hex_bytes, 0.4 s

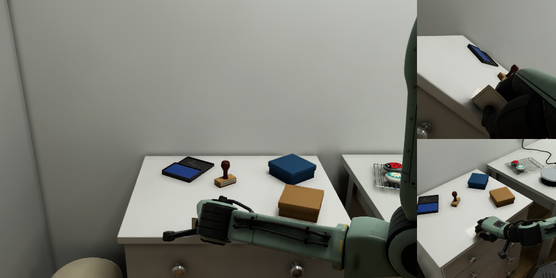R -4 626 872, 0 95 32, 0 -32 95, 1, tips 29 80 130, 27 100 150, 5 100 149, -16 99 145. Camera 630, 0 38 92, 100 1 0

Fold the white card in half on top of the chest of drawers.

7FB80A7DE8DF80E802FFF800800800800800800800800800800800800
